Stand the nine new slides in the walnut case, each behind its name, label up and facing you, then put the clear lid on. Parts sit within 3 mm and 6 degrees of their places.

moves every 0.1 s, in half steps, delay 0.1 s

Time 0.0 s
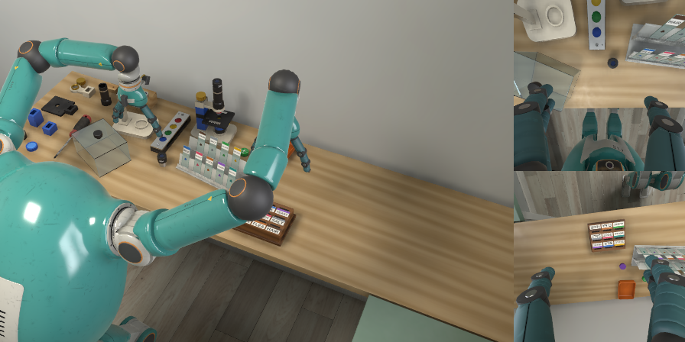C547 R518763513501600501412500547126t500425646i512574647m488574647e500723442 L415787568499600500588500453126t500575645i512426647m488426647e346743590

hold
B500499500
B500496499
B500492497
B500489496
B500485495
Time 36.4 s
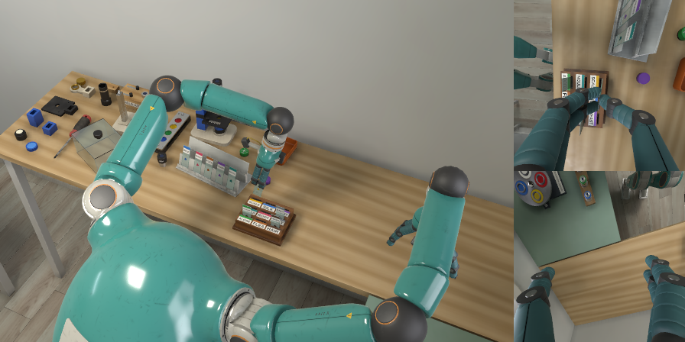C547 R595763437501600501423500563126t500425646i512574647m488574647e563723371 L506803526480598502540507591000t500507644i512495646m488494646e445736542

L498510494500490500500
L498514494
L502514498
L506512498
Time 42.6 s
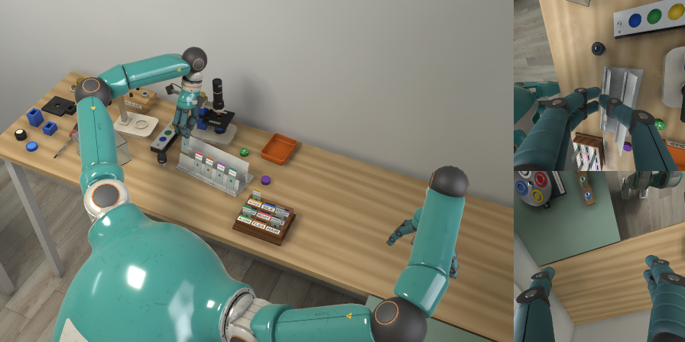C547 R595763437501600501423500563126t500425646i512574647m488574647e563723371 L450795571483595474551531580000t500507644i512494646m488494646e395743549

L570460443510498503500e542472499
L582484436510496501500e550476501
L588496434510494501500e558480500
L586500436510494501500
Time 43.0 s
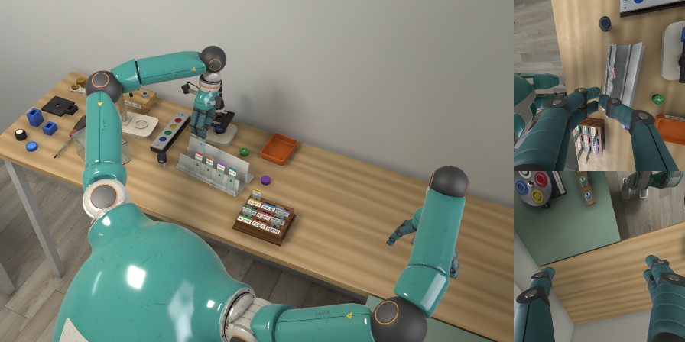C547 R595763437501600501423500563126t500425646i512574647m488574647e563723371 L466788559482597481549526583000t500507644i512494646m488494646e403737548

L586500434512496501500
L588498434512496501500
L586498434510496501500
L586498434510496499500
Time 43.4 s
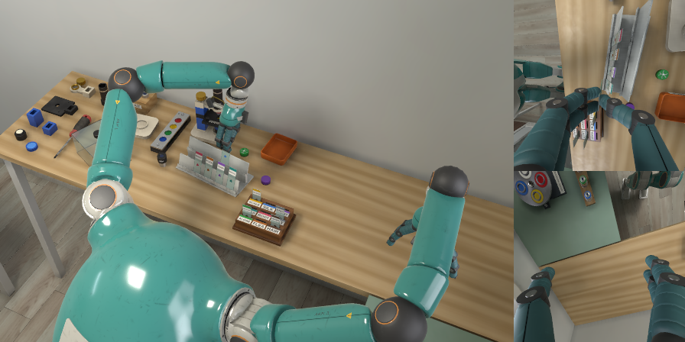C547 R595763437501600501423500563126t500425646i512574647m488574647e563723371 L484788545481598489546519587000t500507644i512494646m488494646e418734548

L586498434510496499500e586480474
L588498434510496501500
L586500434512496501500
L582508436512496501500
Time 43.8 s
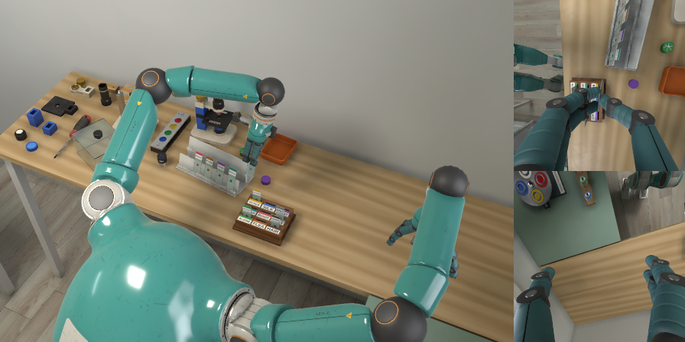C547 R595763437501600501423500563126t500425646i512574647m488574647e563723371 L503788531480598496543512589000t500507644i512494646m488494646e437731543

L567536449508496499500
L548564465506496500500
L525570482
L508554493
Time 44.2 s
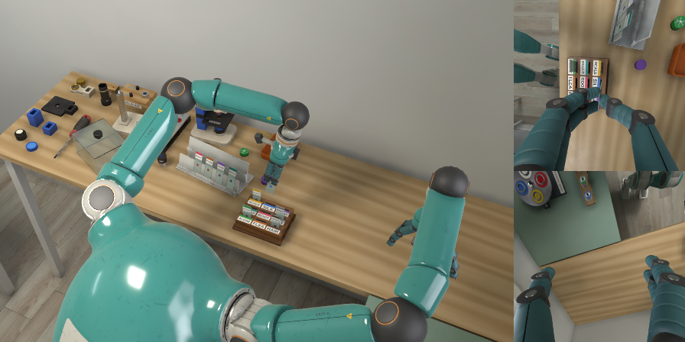C547 R595763437501600501423500563126t500425646i512574647m488574647e563723371 L516797522479598502540507591000t500507644i512494646m488494646e454733536

L500532500
L498516502
hold
hold
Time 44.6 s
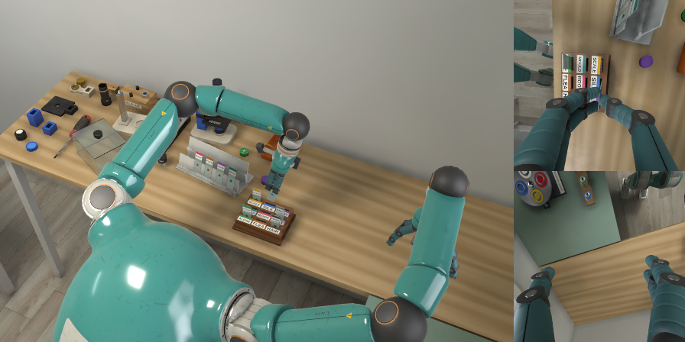C547 R595763437501600501423500563126t500425646i512574647m488574647e563723371 L516803522480598502540507591000t500507644i512494646m488494646e455737537

hold
L500504498498500500500
L498508498496502500500
L498512498
L502512498
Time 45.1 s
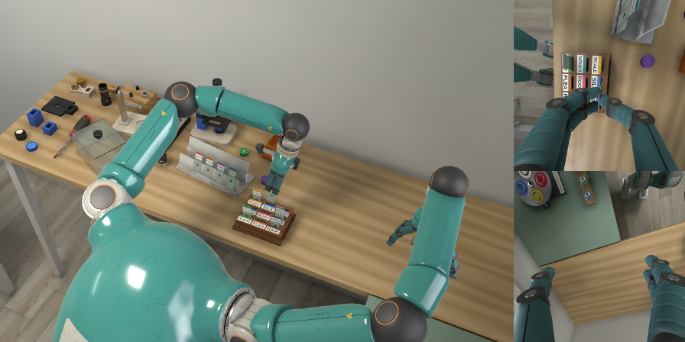C547 R595763437501600501423500563126t500425646i512574647m488574647e563723371 L516804521480598501541508591000t500507644i512494646m488494646e455737537

L506514498
L504514498500500498500
L492516505495500486500
L481518511488500477500
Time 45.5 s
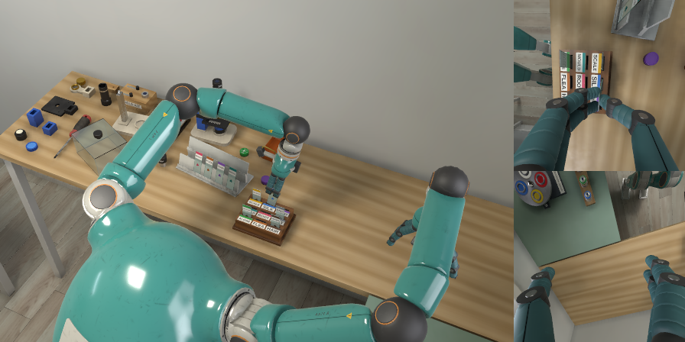C547 R596763437501600501423500563126t500425646i512574647m488574647e563723371 L516807521480598500541508591000t500507644i512494646m488494646e456739538

L479520511488498477500e434508537
L486522507491498483500e454510525
L496516502495500490500e477504512
L500510500e492504505
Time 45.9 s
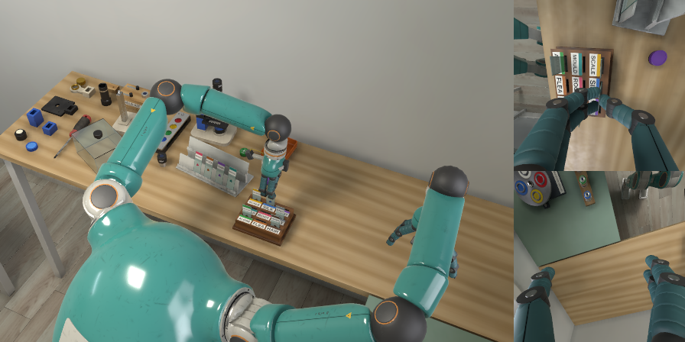C547 R595763437501600501423500563126t500425646i512574647m488574647e563723371 L513811522495600493542508590000t500507644i512494646m488494646e444741544

L500506500
hold
hold
hold
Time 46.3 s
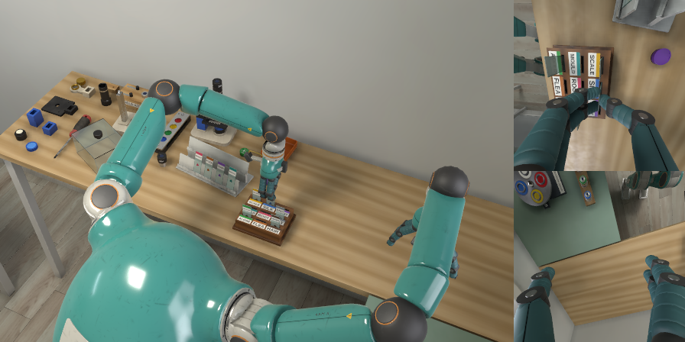C547 R595763437501600501423500563126t500425646i512574647m488574647e563723371 L513812523497600492542508590000t500507644i512494646m488494646e443742545

L500502500t500486493i500511495m500511495
L500504500t500495498i500504499m500504499
L500502500t500501500i500499500m500499500
L500492500t500502500i500498500m500498500
L498470500t500503499i500497499m500497499
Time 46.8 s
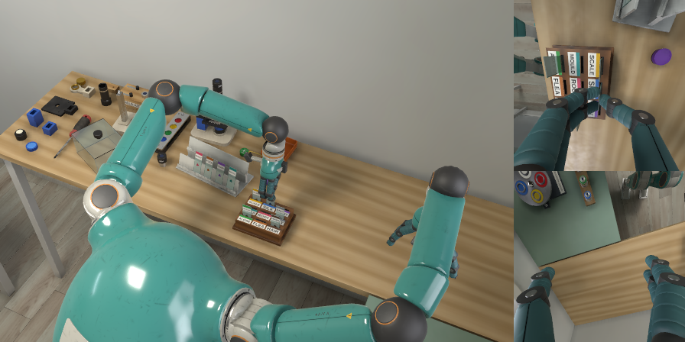C547 R595763437501600501423500563126t500425646i512574647m488574647e563723371 L513813523497600492542508590000t500508645i512493647m488493647e443742545

L494446502t500504500i500496500m500496500
L477432516502502500500t500513500i500488500m500487500
L454434533502504500500t500515501i500484501m500484501
L433462551502504498500m500487500
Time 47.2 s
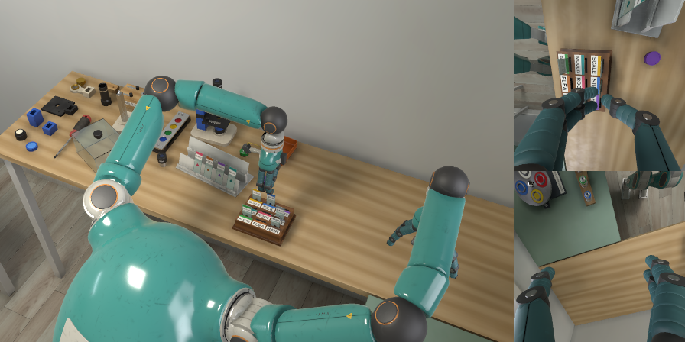C547 R596763437501600501423500563126t500425646i512574647m488574647e563723371 L511803524497600493543508590008t500513645i512488646m488488646e440737545

L420488560502506498500t500507500
L414506564502506500500t500503500e409502516
L416508564504506500500
L416508562504506500500
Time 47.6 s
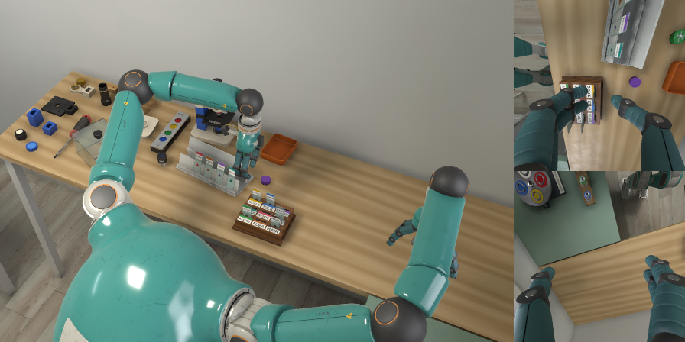C547 R595763437501600501423500563126t500425646i512574647m488574647e563723371 L495799536498600495546506588033t500526645i512475647m488476646e422736548

L416508562504506500500
L414508564504506498500
L414508564504506498500
L416508562504506500500e421508485
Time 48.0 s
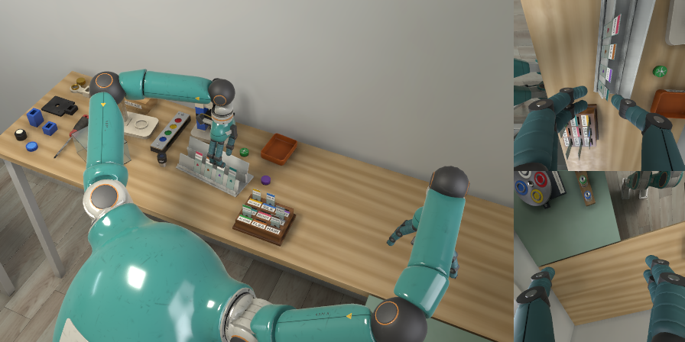C547 R595763437501600501423500563126t500425646i512574647m488574647e563723371 L477800549499600497550503586034t500526645i512475647m488475646e402739549

L420508560504506500500
L435504549
L454504535502502500500
L475502520
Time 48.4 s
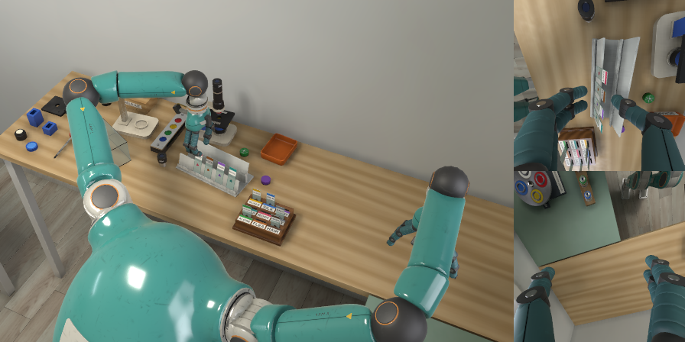C547 R595763437501600501423500563126t500425646i512574647m488574647e563723371 L460802561500600499554500584034t500526645i512475647m488475646e387741545

L489502509
hold
hold
hold
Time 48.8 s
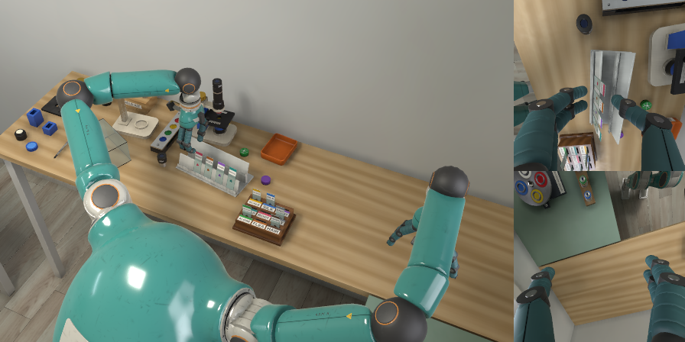C547 R595763437501600501423500563126t500425646i512574647m488574647e563723371 L457802564500600500554500584034t500526645i512475647m488475646e384742545

L506508506490500507500t500495500i500506500m500504500
L513518511481502513500
L515528513475502516500i500506500m500504500
L513534511473500518500t500495500i500506499m500504500
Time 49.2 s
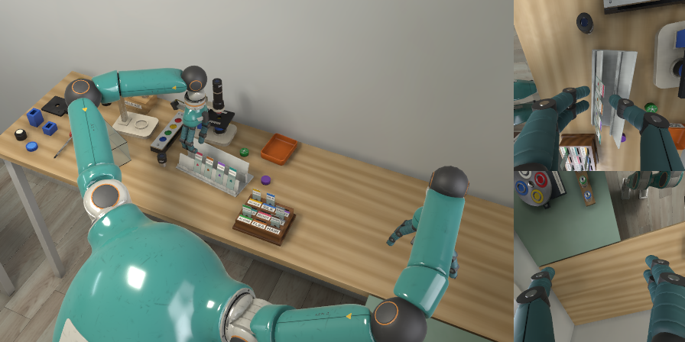C547 R595763437501600501423500563126t500425646i512574647m488574647e563723371 L458805565494599491554511583026t500522645i512479647m488478646e389742547

L506536506475500518500t500495500i500506499m500504500
L502536500479500515500i500506500m500504500
L500530498489500509500t500495500m500504500
L498522498496500502500t500496500i500504500m500504500
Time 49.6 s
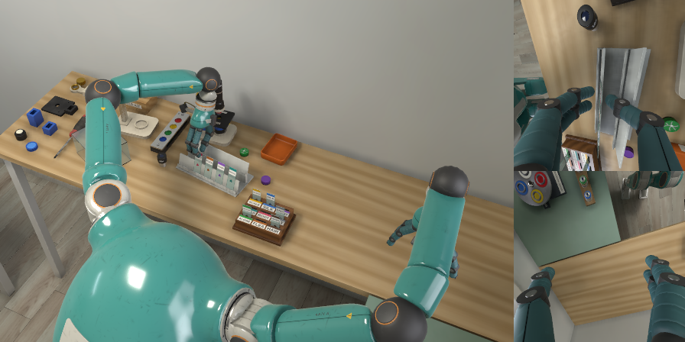C547 R595763437501600501423500563126t500425646i512574647m488574647e563723371 L459812566483595474552531580016t500517645i512486647m488482646e400746551

L498512498t500495500i500505500m500504500
Lt500495500i500505500m500504500
Lt500495500i500505500m500504500
Lt500495500i500505500m500504500
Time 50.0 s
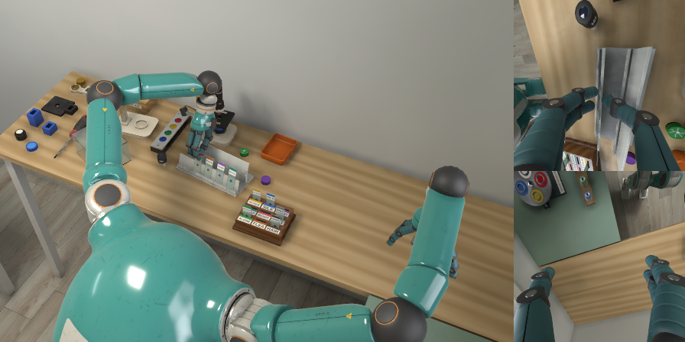C547 R595763437501600501423500563126t500425646i512574647m488574647e563723371 L459814565483595473552532580005t500511645i512491647m488487646e401747551

Lt500495500i500505500m500505500
Lt500496500m500505500
Lt500501500i500501500m500505500
Lt500496498i500504498m500502499
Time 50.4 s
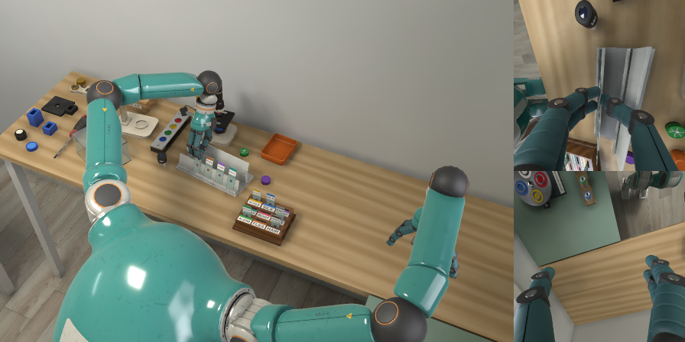C547 R595763437501600501423500563126t500425646i512574647m488574647e563723371 L459814565483595474552532580000t500508646i512494647m488491647e401747551

L500496500t500489495i500509496m500506497
L500472500t500481490i500514493m500510494e500484496
L500442500t500479488i500517491m500514493e500476494
L502416498e499472492
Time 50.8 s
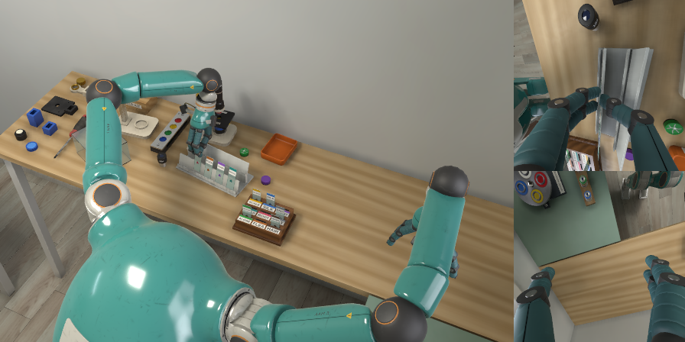C547 R595763437501600501423500563126t500425646i512574647m488574647e563723371 L459810565483595474552531580000t500506645i512495647m488492646e401746551

L505404492m500514493e505470492
L526412472504498502500i500517491e515466491
L549432451508496501500e532468494
L568460433510496501500e544472495
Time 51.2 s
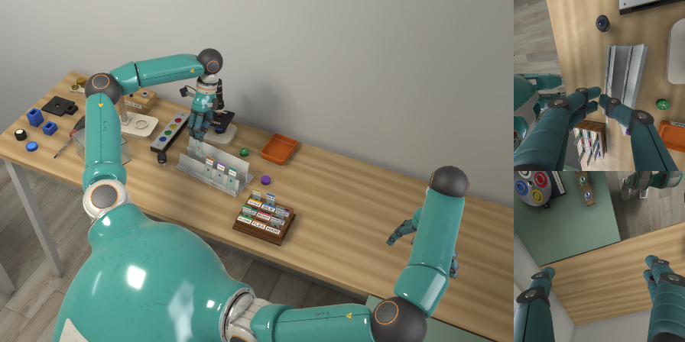C547 R595763437501600501423500563126t500425646i512574647m488574647e563723371 L463792562483595476551530581000t500506645i512495647m488492646e402740549

L575486425512496503500
L579498422514494503500
L579498422512494501500
L579498422512494501500
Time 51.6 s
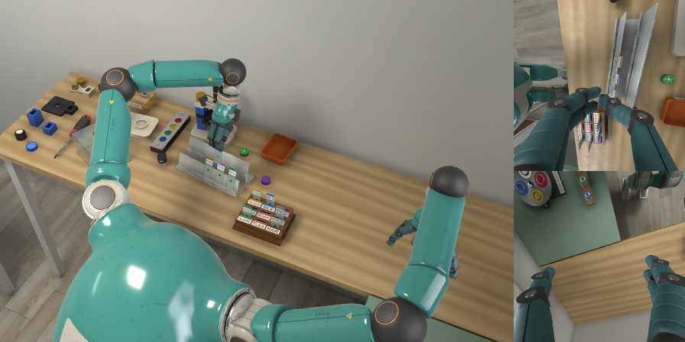C547 R595763437501600501423500563126t500425646i512574647m488574647e563723371 L479788546482597485547523585000t500506645i512495647m488492646e413734548

L579498422512496501500
L579498422512496501500e582476474
L579498422512494501500e586474466
L579500422512494501500
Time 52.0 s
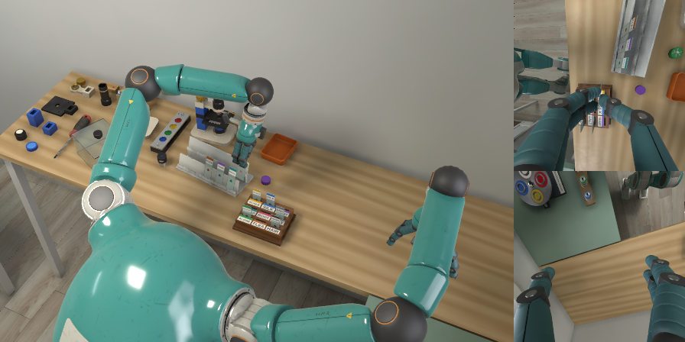C547 R595763437501600501423500563126t500425646i512574647m488574647e563723371 L496788530480598493544515588000t500506645i512495647m488492646e430730544

L575506425512496501500
L562534440510496499500
L545564457508496499500
L523570478
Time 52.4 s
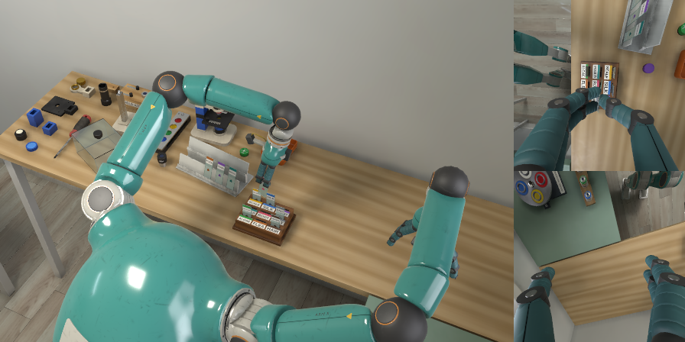C547 R596763437501600501423500563126t500425646i512574647m488574647e563723371 L510792516480598501541508591000t500506645i512495647m488492646e449728536

L508556493
L500534500
L500516500
hold
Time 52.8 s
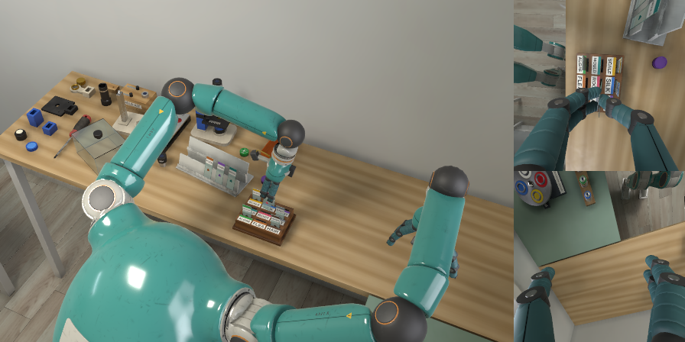C547 R595763437501600501423500563126t500425646i512574647m488574647e563723371 L512803514480598502540507591000t500506645i512495647m488492646e454733536

hold
hold
hold
L498500500502492500500
L498502500504486498500
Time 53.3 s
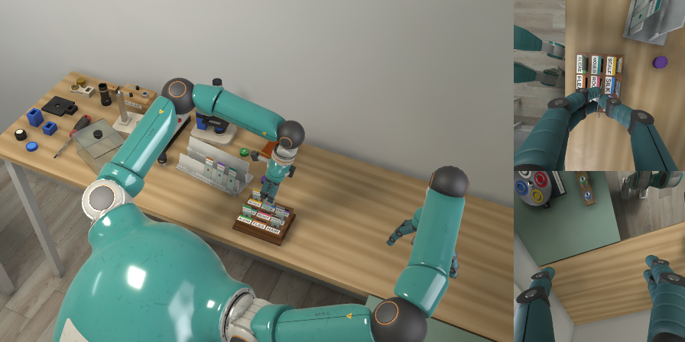C547 R595763437501600501423500563126t500425646i512574647m488574647e563723371 L512803514480598502540507591000t500506645i512495647m488492646e454734536

L498504500504486498500
L498506500502490500500
L500508498
L504512498
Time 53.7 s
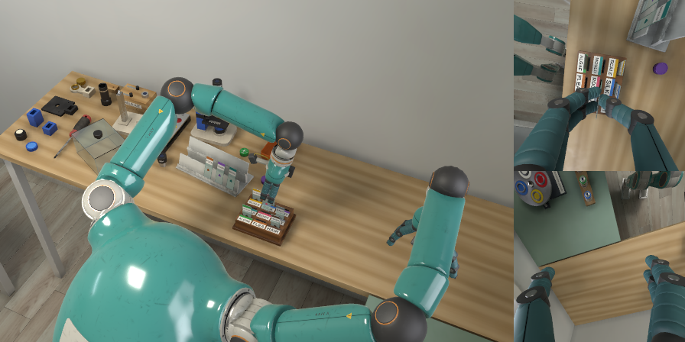C547 R595763437501600501423500563126t500425646i512574647m488574647e563723371 L512804514480598502532504595000t500506645i512495647m488492646e453733536

L506514498
L504514498500500496500
L492516505493500486500
L481518509488500475500
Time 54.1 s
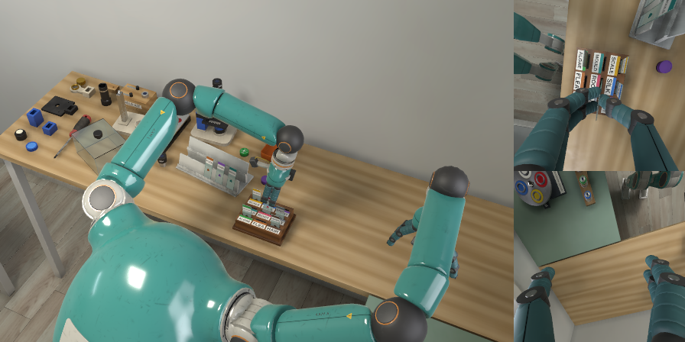C547 R596763437501600501423500563126t500425646i512574647m488574647e563723371 L513807513482598502532504595000t500506645i512495646m488492646e454734536

L481520511488500475500
L486522507491500483500e455506523
L494518502495500492500e481502509
L498510500e494504504
